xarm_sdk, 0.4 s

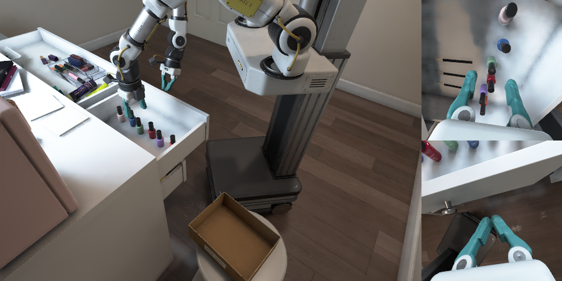R 411 -83 682, 30 30 -91, 71 -71 0, 0. L 513 103 721, 0 0 -100, -70 -71 0, 50. Camera 376 801 1252, -13 -70 -71, -99 14 4
right.set_servo_cartesian([410.9, -83.2, 682.1, -179.9, -25.0, 45.0])
right.set_gripper_position(0)
left.set_servo_cartesian([513.2, 102.7, 721.3, 179.9, 0.1, -44.8])
left.set_gripper_position(590)

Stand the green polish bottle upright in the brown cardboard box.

right.set_servo_cartesian([411.1, -83.2, 681.9, -179.9, -25.0, 44.9])
left.set_servo_cartesian([512.6, 102.2, 664.6, 179.9, 0.1, -44.8])
